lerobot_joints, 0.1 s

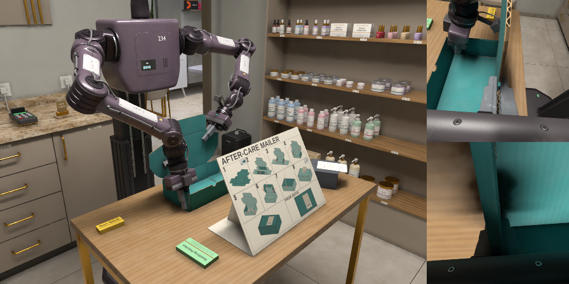R joints 68 30 -113 95 -48 -35 -32, 434 -107 823, 27 0 -96, -1 100 0, 9. L joints 47 78 -86 126 -29 16 37, 304 96 991, -1 -81 -58, -100 0 2, 3. Torso joints 850. Base. Camera 1246 -743 1454, -68 64 -36, 69 73 0
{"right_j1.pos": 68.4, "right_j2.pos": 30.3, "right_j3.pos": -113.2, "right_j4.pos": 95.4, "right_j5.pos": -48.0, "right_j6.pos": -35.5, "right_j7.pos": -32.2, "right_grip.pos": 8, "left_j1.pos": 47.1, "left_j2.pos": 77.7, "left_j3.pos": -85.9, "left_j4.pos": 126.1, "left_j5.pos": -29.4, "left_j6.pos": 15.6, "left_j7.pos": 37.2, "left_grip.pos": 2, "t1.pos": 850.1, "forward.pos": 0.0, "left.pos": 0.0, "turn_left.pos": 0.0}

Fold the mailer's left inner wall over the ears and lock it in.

{"right_j1.pos": 68.5, "right_j2.pos": 30.2, "right_j3.pos": -113.2, "right_j4.pos": 95.5, "right_j5.pos": -47.9, "right_j6.pos": -35.4, "right_j7.pos": -32.4, "right_grip.pos": 0, "left_j1.pos": 46.9, "left_j2.pos": 77.7, "left_j3.pos": -86.0, "left_j4.pos": 126.1, "left_j5.pos": -29.0, "left_j6.pos": 15.2, "left_j7.pos": 37.0, "left_grip.pos": 0, "t1.pos": 849.7, "forward.pos": 0.0, "left.pos": -0.1, "turn_left.pos": 0.0}
